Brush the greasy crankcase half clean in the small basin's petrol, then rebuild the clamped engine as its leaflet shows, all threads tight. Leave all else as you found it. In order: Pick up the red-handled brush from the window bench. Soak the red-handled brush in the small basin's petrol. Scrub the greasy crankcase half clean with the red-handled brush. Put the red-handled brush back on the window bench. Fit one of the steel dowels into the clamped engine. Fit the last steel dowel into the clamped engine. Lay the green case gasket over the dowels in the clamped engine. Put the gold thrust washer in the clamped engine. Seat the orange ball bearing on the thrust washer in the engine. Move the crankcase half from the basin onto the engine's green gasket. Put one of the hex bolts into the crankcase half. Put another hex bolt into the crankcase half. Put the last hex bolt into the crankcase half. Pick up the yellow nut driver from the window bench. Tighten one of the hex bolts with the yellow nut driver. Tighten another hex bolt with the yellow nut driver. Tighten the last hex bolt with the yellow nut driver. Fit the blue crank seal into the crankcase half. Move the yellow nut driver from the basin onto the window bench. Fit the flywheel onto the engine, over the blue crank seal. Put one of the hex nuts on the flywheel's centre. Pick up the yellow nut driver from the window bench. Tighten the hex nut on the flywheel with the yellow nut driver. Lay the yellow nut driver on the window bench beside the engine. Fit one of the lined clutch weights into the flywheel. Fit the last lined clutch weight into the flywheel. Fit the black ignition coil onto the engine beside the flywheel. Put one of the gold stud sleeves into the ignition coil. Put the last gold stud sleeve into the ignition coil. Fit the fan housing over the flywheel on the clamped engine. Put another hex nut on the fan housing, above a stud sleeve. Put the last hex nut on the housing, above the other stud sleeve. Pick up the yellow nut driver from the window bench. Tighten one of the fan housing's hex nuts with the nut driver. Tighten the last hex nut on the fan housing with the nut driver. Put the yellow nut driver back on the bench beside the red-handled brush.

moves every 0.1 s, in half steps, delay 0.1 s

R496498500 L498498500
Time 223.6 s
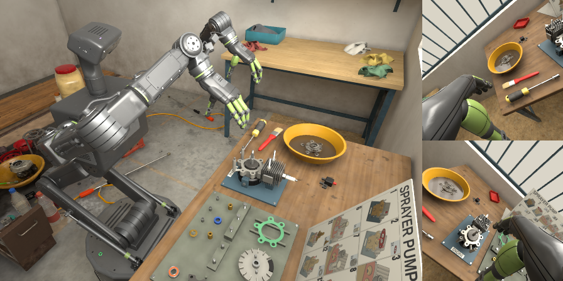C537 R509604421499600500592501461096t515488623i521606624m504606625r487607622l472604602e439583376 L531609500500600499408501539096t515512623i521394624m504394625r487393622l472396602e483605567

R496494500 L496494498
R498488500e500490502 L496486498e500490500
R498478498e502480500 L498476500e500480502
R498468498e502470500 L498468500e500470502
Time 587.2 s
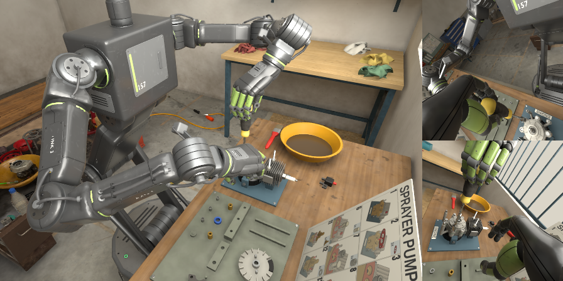C537 R519614372516594531583470547046t515516624i523577625m506577625r490540566l479539559e423605339 L524593408500600500591500541025t515472624i521433625m503430625r487436622l472435609e544564487

Lt500505500i499495500m500495500r500493500l500493500
Lt500512500i500489500m500489500r500489500l500487500
Lt500510500i500493500m501493500r500490500
Lt500505500m501499500
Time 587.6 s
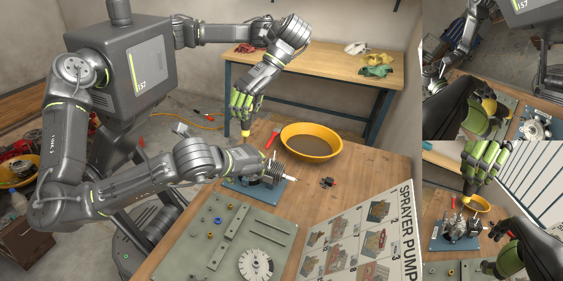C537 R519614372516594531583470547046t515516624i523577625m506577625r490540566l479539559e423605339 L524593408500600500591500541039t515479624i521426625m503423625r487429622l472426609e544564487

L500498502500498500500
L500498504500494500500
L498498504500482500500m500501500e503490514
L498498504500456498500
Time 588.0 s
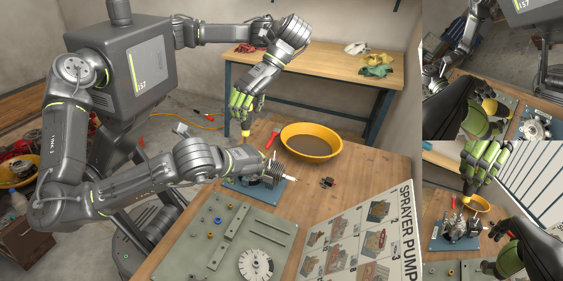C537 R519614372516594531583470547046t515516624i523577625m506577625r490540566l479539559e423605339 L524593408500600500590500543047t515484624i521422625m504422625r487422622l472420609e545564487

L498498504500432498500
L498496504498414500500
L498498504498406500500
L498498502500408500500
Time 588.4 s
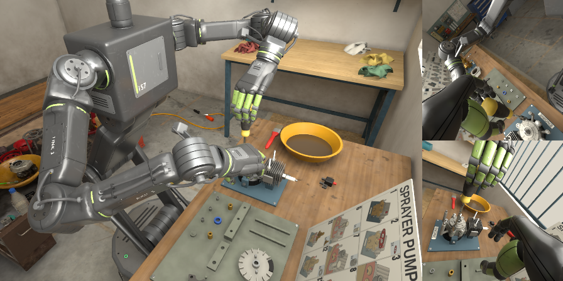C537 R519614372516594531583470547046t515516624i523577625m506577625r490540566l479539559e424605339 L524593408501600501560499580046t515484624i521422625m504423625r487422622l472420609e546560499

L498498502500410502500e493450525
L498500502498412500500
L498498502498412500500
L498500502500408500500
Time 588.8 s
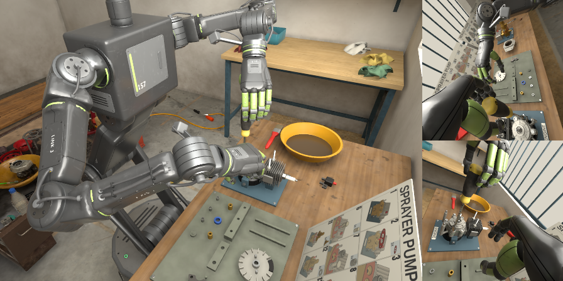C537 R519614372516594531583470547046t515516624i523577625m506577625r490540566l479539559e423605339 L524593408501600500495500600046t515484624i521422625m504423625r487422622l472420609e545550505

L500498500500404500500
L500498500500402500500e479454429
L500498500502400500500
L500496500502400498500
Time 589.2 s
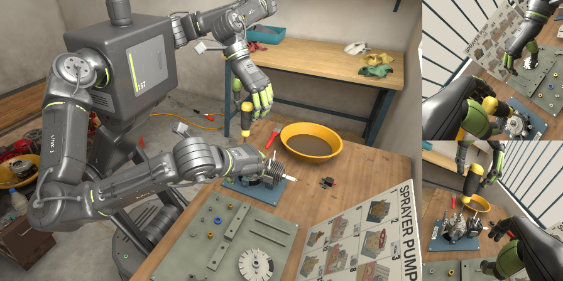C537 R519614372516594531583470547046t515516624i523577625m506577625r490540566l479539559e424605339 L524593408500600500431500572046t515484624i521422625m504423625r487422622l472420609e541541495

L500496502500402498500
L500498504502402498500e458468417
L500498504502402500500e442448422
L498496504502402500500e435446429
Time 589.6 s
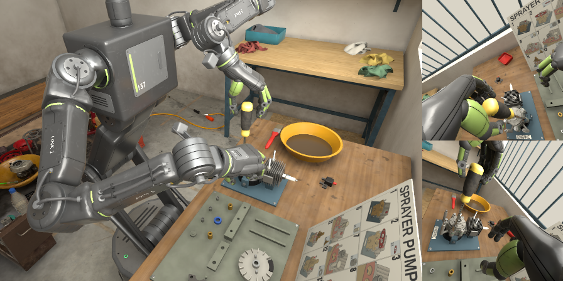C537 R519614372516594531583470547046t515516624i523577625m506577625r490540566l479539559e424605339 L524593408500600500400500506046t515484624i521422625m504423625r487422622l472420609e534534477

L498496504500402500500
L500496502500402498500e482530442
L502500502500402500500
L502500504500414500500e484520462
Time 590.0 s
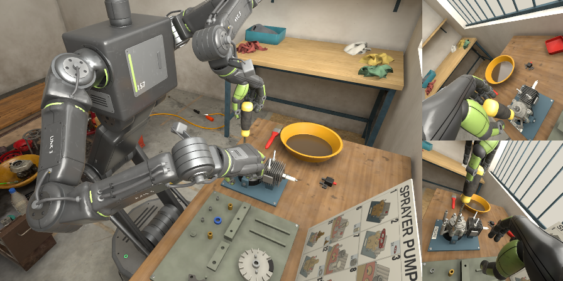C537 R519614372516594531583470547046t515516624i523577625m506577625r490540566l479539559e424605339 L524592408500600500423500436046t515484624i521422625m504423625r487422622l472420609e525530463

L500498504500432500500e479500474
L498496504500458500500
hold
hold
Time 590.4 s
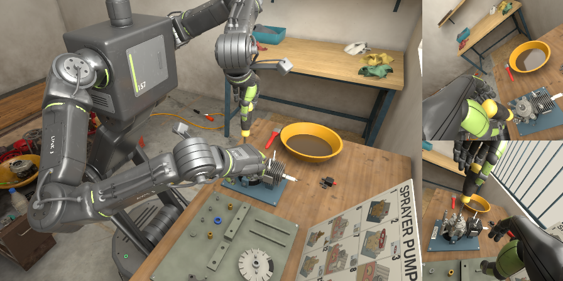C537 R519614372516594531583470547046t515516624i523577625m506577625r490540566l479539559e424605339 L524592408500600500466500406046t515484624i521422625m504423625r487422622l472420609e522532457

hold
hold
hold
Lt500495500i500504500m500505500r500506500l500505500
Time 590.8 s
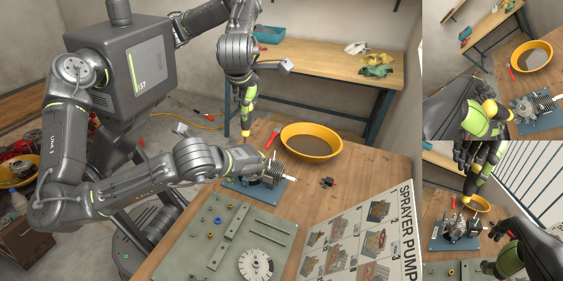C537 R519614372516594531583470547046t515516624i523577625m506577625r490540566l479539559e424605339 L524593408500600500466500406046t515484624i521422625m504423625r487422622l472420609e522533457

hold
Li500505500m500505500r500506500l500505500
Lt500496500i500504500m500505500r500506500l500505500
Li500504500m500505500r500506500l500505500
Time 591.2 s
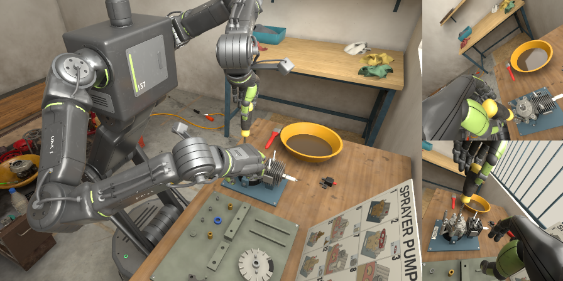C537 R519614372516594531583470547046t515516624i523577625m506577625r490540566l479539559e424605339 L524593408500600500466500406037t515479624i521427625m504428625r487428622l472425609e522533457

Lt500497500i500504500m500505500r500506500l500505500
Lt500496500i500504500m500505500r500506500l500505500
Lt500499500i500504500m500505500r500506500l500505500
Lt500501500i500504500m500500499r500506500l501505500
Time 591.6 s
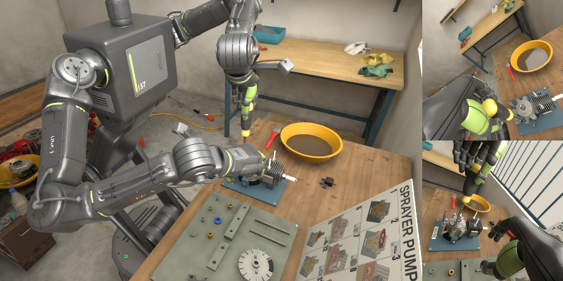C537 R519614372516594531583470547046t515516624i523577625m506577625r490540566l479539559e424605339 L524593408500600500466500406029t515477624i521432625m504433626r487436622l472432609e522533457

Li500505500m500499499r500506499l501505500
Lt501495500i500501500m500502500r500500499l500502500
Lt502478495i500508498m500507499l500501500
Lt503468490i500513495m500509497
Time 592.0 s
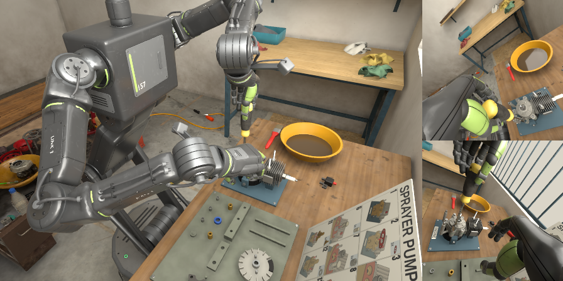C537 R519614372516594531583470547046t515516624i523577625m506577625r490540566l479539559e424605339 L524593408500600500466500406029t515478625i521435626m504434625r487443621l473438609e522533457

Lt502472490
L498498504500510500500t502471489i499516494m501511495
L498498504500540500500i499517494e507498511
L498498504498570500500t502471489i499518494m501513495e520502522
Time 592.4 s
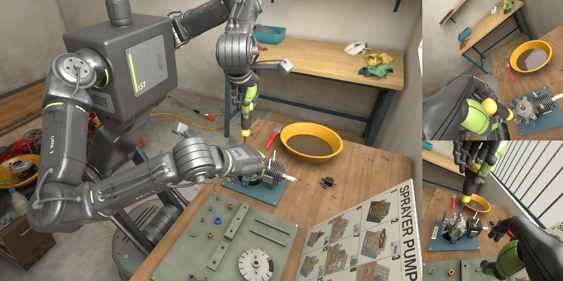C537 R519614372516594531583470547046t515516624i523577625m506577625r490540566l479539559e424605339 L524593408500600500463500407025t516473624i521434625m504433626r487440621l473438609e522532457

L498498504498586500500t503468487i499520493e519490534
L500498504500594500500t503464485i499522492m501514495
L500500504500598500500t503462483i499523491m501515494e519478552
L498500502500600502500
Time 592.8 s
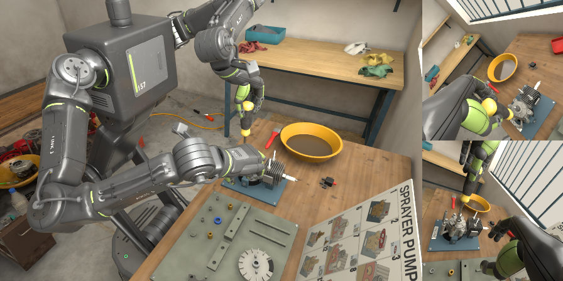C537 R519614372516594531583470547046t515516624i523577625m506577625r490540566l479539559e424605339 L524593408500600500416500446024t516473624i521434625m504434625r487440621l473438609e526530465

L498500504500598502500
L498500504500598500500e536506576
L498500504500598502500
L496500504500598502500
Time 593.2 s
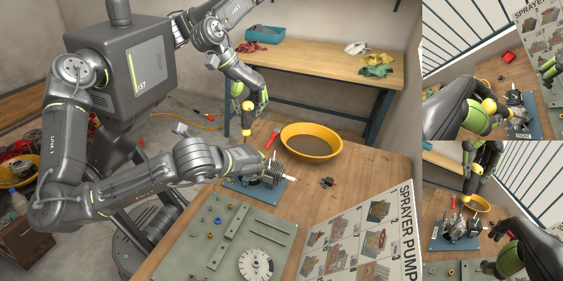C537 R519614372516594531583470547046t515516624i523577625m506577625r490540566l479539559e424605339 L524592408501600500402501519024t516473624i520434625m504434625r487440621l473438609e532529480

L498500504500598502500e535536586
L498500504500598502500
L498500504500594502500
L499500506500590502500
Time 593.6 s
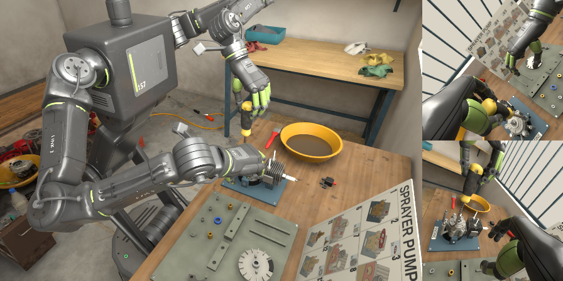C537 R519614372516594531583470547046t515516624i523577625m506577625r490540566l479539559e424605339 L523592408501600501442500581024t516473624i520434625m504434625r487440621l473438609e540536498

L500500504500586504500e514544536
L500500502500582504500
L500498502500584502500e519582490
L500498502502588502500e519596470
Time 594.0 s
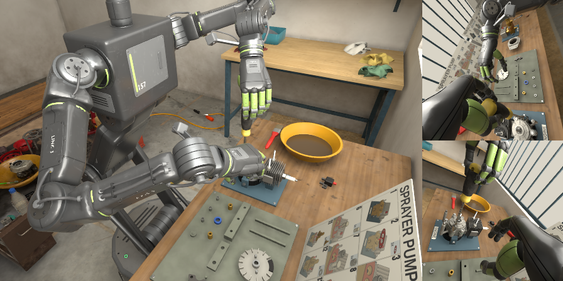C537 R519614372516594531583470547046t515516624i523577625m506577625r490540566l479539559e424605339 L523592408501600500504500600024t516473624i520434625m504434625r487440621l473438609e543546506

L502500504502592502500
L500498504500596500500
L498498502500590500500t502462483
L498498502500576500500
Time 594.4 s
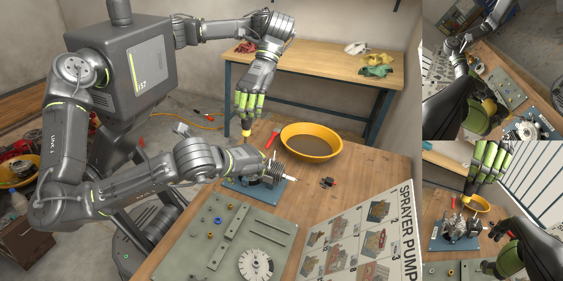C537 R520614372516594531583470547046t515516624i523577625m506577625r490540566l479539559e423605339 L524593408501600500567500574024t516473624i520434625m504434625r487440621l473438609e546561497

L500498502500554500500
L500498502500524498500
L500498504500506498500
hold
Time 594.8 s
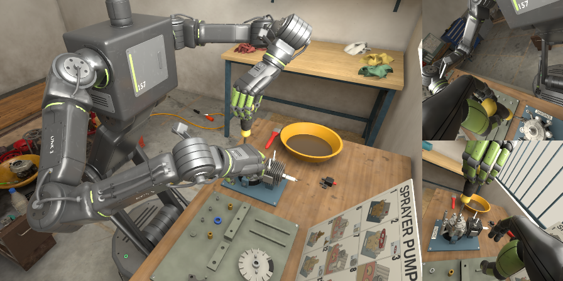C537 R519614372516594531583470547046t515516624i523577625m506577625r490540566l479539559e423605339 L524593408500600500591500541024t515473624i520434625m504434625r487440621l473438609e544564487

hold
Lt500478493i500513496m500509497
Lt500498500i500501500m500501500
Lt500502500i500498500m500498500r500498500l500498500
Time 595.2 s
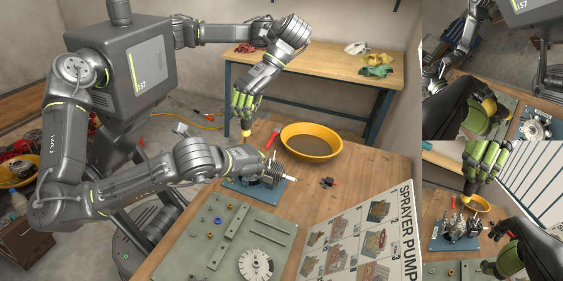C537 R519614372516594531583470547046t515516624i523577625m506577625r490540566l479539559e423605339 L524593408500600500591500541025t515473624i520434625m504434625r487440621l473438609e544564487

Lt500503500i500496500m501496500r500495500l500495500
Lt500509500i500491500m500491500r500486500l499486500
Lt500511500i500488500m500489500l499485500
Lt500507500i500494500m500494500r500489500l500489500
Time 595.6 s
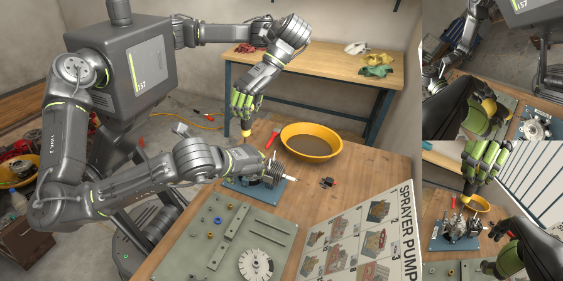C537 R519614372516594531583470547046t515516624i523577625m506577625r490540566l479539559e423605339 L524593408501600500591500541035t515478624i520428625m504428626r487434621l472431609e544564487

Lt500501500i501499500
hold
hold
L498498502500496500500
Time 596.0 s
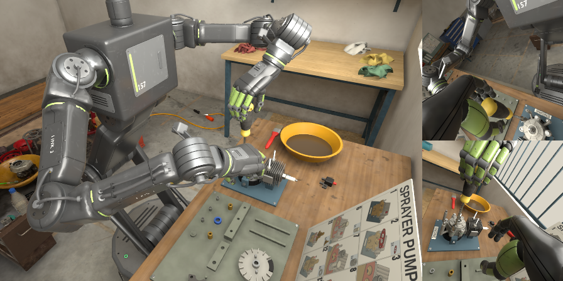C537 R519614372516594531583470547046t515516624i523577625m506577625r490540566l479539559e423605339 L524593408501600500591499541047t515484624i521422625m504422626r487423621l472420609e544564487

L498498502500492500500e501494510
L500498504500476500500
L500498504500448500500
L498500504500424500500
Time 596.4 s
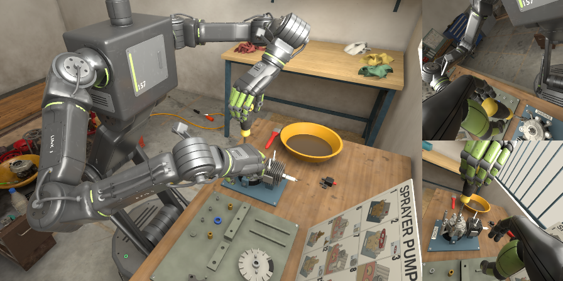C537 R519614372516594531583470547046t515516624i523577625m506577625r490540566l479539559e423605339 L524593408501600500587499549047t515484624i521422625m504422626r487423621l472420609e545563489

L498498504500412500500e504474563
L498498504498406500500
L498498504498408500500
L496496502500410500500
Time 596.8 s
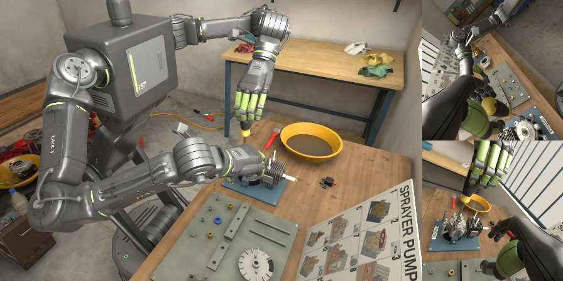C537 R519614372516594531583470547046t515516624i523577625m506577625r490540566l479539559e423605339 L524593408501600500540499592047t515484624i521422625m504422626r487423621l472420609e546558503

L498498500500412500500
L498498500500412500500
L498498502500406500500
L500498502500402500500e484450444
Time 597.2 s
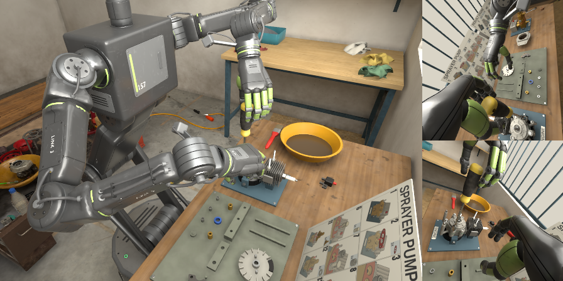C537 R519614372516594531583470547046t515516624i523577625m506577625r490540566l479539559e424605339 L524593408501600501474500597047t515484624i521422625m504422626r487423621l472420609e544548504

L500498500500402498500
L500498500502402498500
L500498502502402500500e469470410
L500498502500402500500
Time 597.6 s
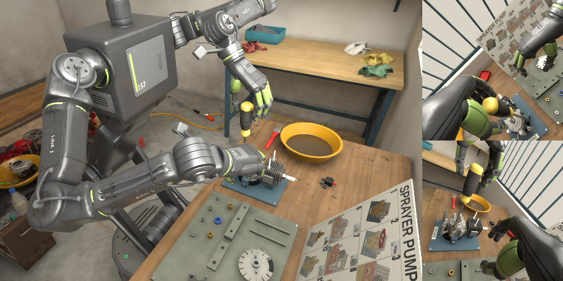C537 R519614372516594531583470547046t515516624i523577625m506577625r490540566l479539559e424605339 L524593408500600500415500553047t515484624i521422625m504422626r487423621l472420609e540538489

L500498502502400498500e454464417
L500498504502400500500e440448423
L500496504502402498500e435448433
L498496504500402500500e458492437
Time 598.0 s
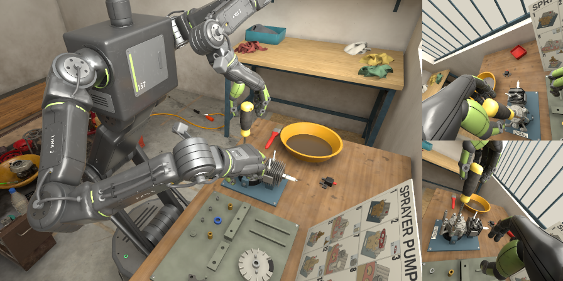C537 R520614372516594531583470547046t515516624i523577625m506577625r490540566l479539559e424605339 L524593408500600500400500491047t515484624i521422625m504422626r487423621l472420609e530530472

L498496504500402500500e490540445
L502500504502406500500
L502500504500420500500e482514464
L500498504500438500500e476494477
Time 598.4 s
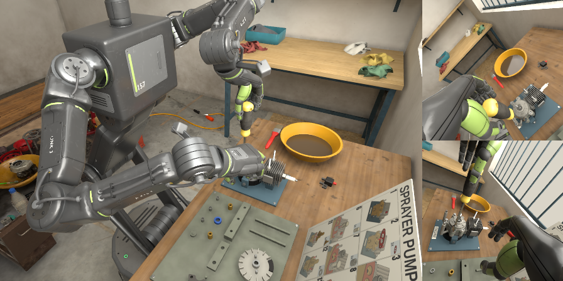C537 R519614372516594531583470547046t515516624i523577625m506577625r490540566l479539559e424605339 L524593408500600500441500420047t515484624i521422625m504422626r487423621l472420609e524533460

L498496504500466500500
hold
hold
hold
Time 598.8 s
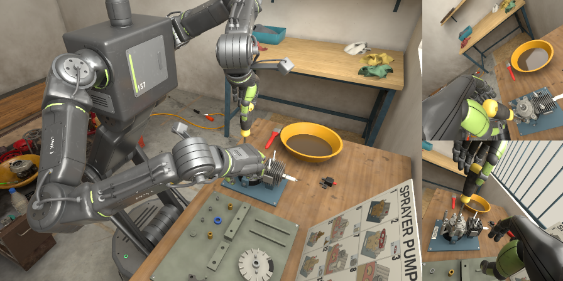C537 R519614372516594531583470547046t515516624i523577625m506577625r490540566l479539559e424605339 L524592408500600500467500406047t515484624i521422625m504422626r487423621l472420609e521532457

hold
hold
Lt500494500i500505500m500506500r500505500l500504500
hold
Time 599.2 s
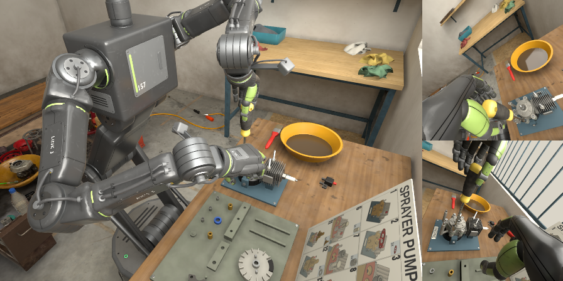C537 R519614372516594531583470547046t515516624i523577625m506577625r490540566l479539559e424605339 L524593408500600500466500406047t515484624i521422625m504422626r487423621l472420609e521532457

Lt500495500i500505500m500506500r500504500l500504500
Lt500496500i500505500m500506500r500504500l500504500
Lt500496500i500505500m500506500r500504500l500505500
Lt500496500i500505500m500506500r500504500l500504500
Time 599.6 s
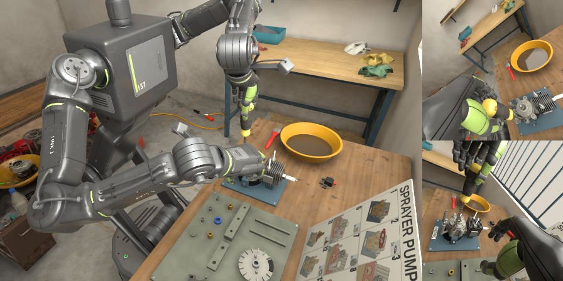C537 R519614372516594531583470547046t515516624i523577625m506577625r490540566l479539559e424605339 L524593408500600500466500406033t515477624i521429625m504430626r487428621l472425609e521532457

Lt499500500i500505500m500506500r500504500l500505500
Lt500493498i500504499m500503499r500507500l500508500
Lt502475493i499511497m500505497
Lt504460484i499517494m500509496
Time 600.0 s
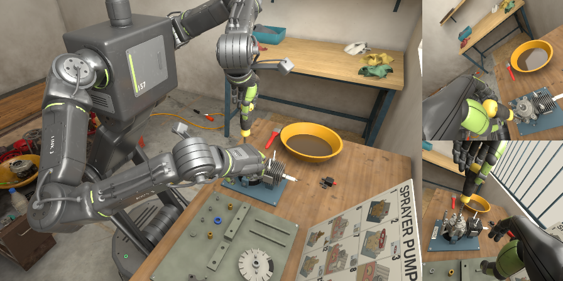C537 R519614372516594531583470547046t515516624i523577625m506577625r490540566l479539559e424605339 L524593408500600500466500406028t515477625i521434626m504435626r487435621l472433610e521532457

L498498504500518500500t505458481i499521492m501512495
L498498504500550500500t503466486i499520493m501513495r500502500l501502500e513502513
L498498504498576500500t502473490i499519494m501512495e523504527
L498498504498590500500t502471489i499520493m501513495e518486536
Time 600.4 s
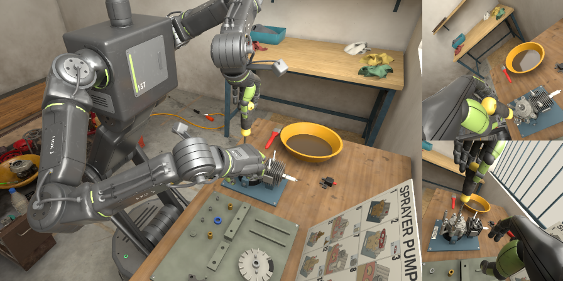C537 R519614372516594531583470547046t515516624i523577625m506577625r490540566l479539559e424605339 L524593408500600501450500413024t516472624i521432626m504433626r487439621l472437609e523532459

L498498504500596500500t503467486i499522493m501514495
L498500502500598500500t503463483i498524491m501515494e523480555
L498500502500598502500t504461482i498525491
L498500504500598502500
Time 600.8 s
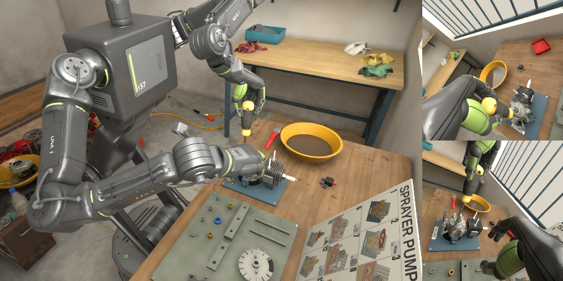C537 R519614372516594531583470547046t515516624i523577625m506577625r490540566l479539559e424605339 L524593408500600500409500459024t516472624i522433626m504433626r487440621l473438609e527528469

L500500504500600502500e538510580
L498500504500600502500
L497500506500598502500
L497500506500598502500e533540586
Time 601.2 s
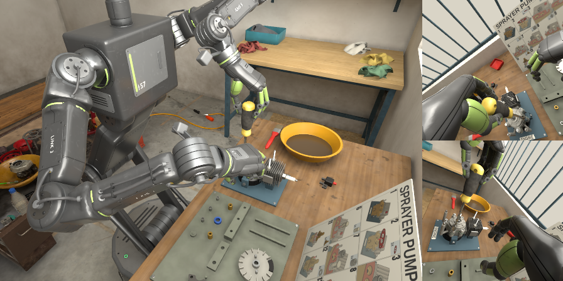C537 R519614372516594531583470547046t515516624i523577625m506577625r490540566l479539559e424605339 L524592408500600501410500543024t516472624i522433626m504433626r487440621l473438609e535530486

L498500504500596502500
L498500504500592502500
L500500504500588502500
L500500504500584504500e515546532
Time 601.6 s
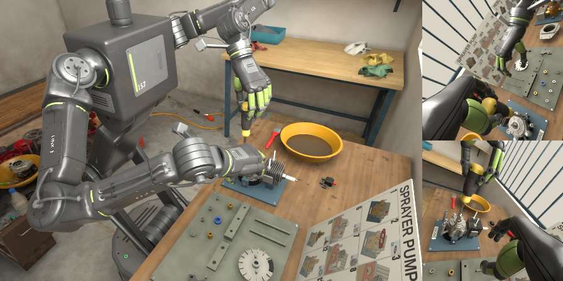C537 R519614372516594531583470547046t515516624i523577625m506577625r490540566l479539559e423605339 L523592408502600501462500592024t516472624i522433626m504433626r487440621l473438609e541539502

L500500502500584504500e515556510
L500498502500586502500e520588486
L502498502502588502500
L502498502502592500500
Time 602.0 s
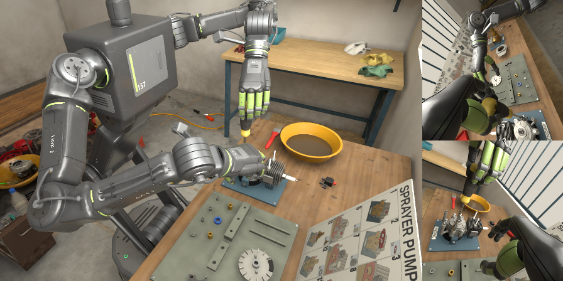C537 R519614372516594531583470547046t515516624i523577625m506577625r490540566l479539559e424605339 L523592408501600500526500597024t516472624i522433626m504433626r487440621l473438609e545553505

L498498502500596500500
L498498504500586500500
L498498504500570500500
L498498502500544500500
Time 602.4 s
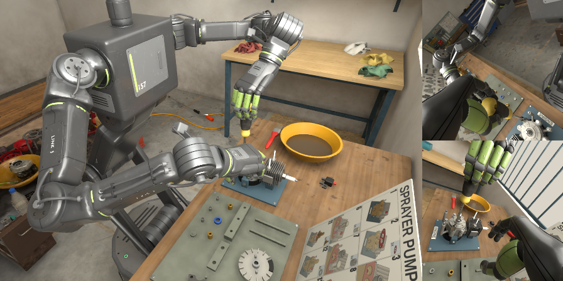C537 R519614372516594531583470547046t515516624i523577625m506577625r490540566l479539559e424605339 L524593408500600500581500559024t516472624i522433626m504433626r487440621l473438609e545562493

L500498502500518498500t502466485i498523492
Lt501473490i498519494m501512496
hold
Lt501475491i499517495m501511496
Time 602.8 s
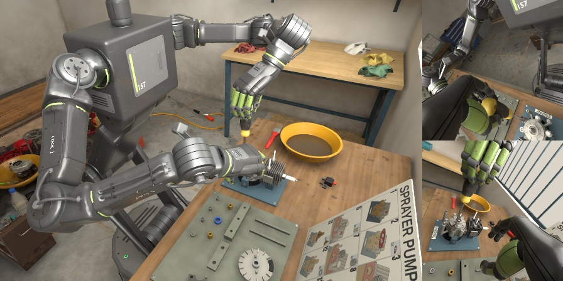C537 R519614372516594531583470547046t515516624i523577625m506577625r490540566l479539559e423605339 L524593408501600499591500541024t516472624i521433626m504433626r487440621l473438609e544563487

Lt500488497i500508498m500505498
Lt500501500i500499500m500499500
L500498504500500500500t500502500i500497500m500497500r500497500l500497500
Lt500503500i500495500m500495500r500495500l500495500
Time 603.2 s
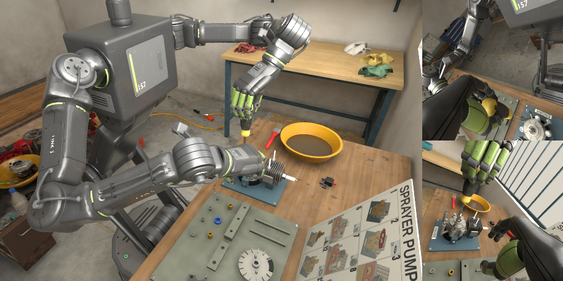C537 R519614372516594531583470547046t515516624i523577625m506577625r490540566l479539559e423605339 L524593408501600500591500541027t516474624i521432626m503433626r487440621l473438609e544563487

Lt500512500i500489500m500488500r500486500l500486500
Lt499510500
Lt499506500i500497500m501496500r500489500l500489500
hold
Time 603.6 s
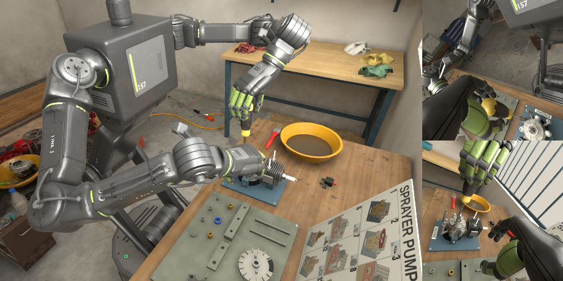C537 R519614372516594531583470547046t515516624i523577625m506577625r490540566l479539559e423605339 L524593408501600500591500541047t516484624i521421626m503422626r487428621l473426610e545563487

Lt500499500
hold
L498498502500496500500
L498498502500490500500
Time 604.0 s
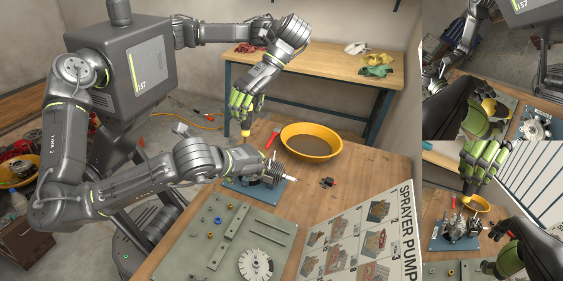C537 R519614372516594531583470547046t515516624i523577625m506577625r490540566l479539559e423605339 L524593408501600500591500541047t515484624i521422626m504422626r487422621l473421610e544563487

L498498504500468500500
L498498504500440500500e507488549
L498498504500420500500
L498498504500408500500
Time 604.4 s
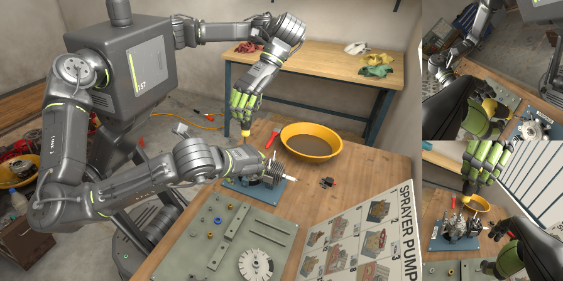C537 R519614372516594531583470547046t515516624i523577625m506577625r490540566l479539559e424605339 L524593408501600500578499563047t515484624i521422626m504422626r487422621l473420610e545562493

L498498504498406500500
L498498502498408500500
L498498502500410500500
L498498502500412500500
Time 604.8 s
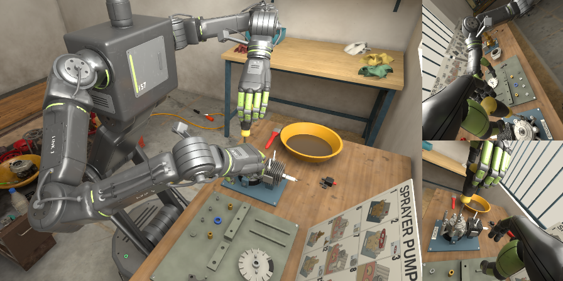C537 R519614372516594531583470547046t515516624i523577625m506577625r490540566l479539559e424605339 L524593408501600500519500598046t515484624i521422626m504422626r487422621l473420610e545555505

L498498500500410500500
L500498500500406500500e487450454
L500498502500402500500
L500498502500402498500
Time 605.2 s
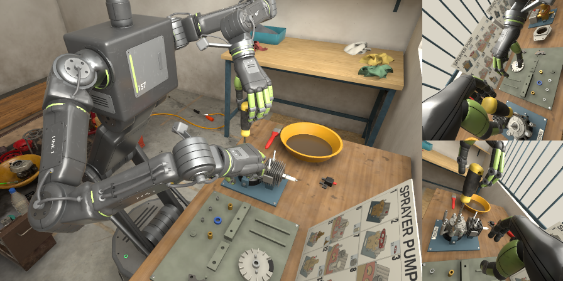C537 R519614372516594531583470547046t515516624i523577625m506577625r490540566l479539559e424605339 L524593408500600501452500588046t515484624i521422626m504422626r487422621l473420610e543544501

L500498500500402498500e473462413
L500496500500400500500
L500498502502402500500e463474414
L500500504504402500500e448460418
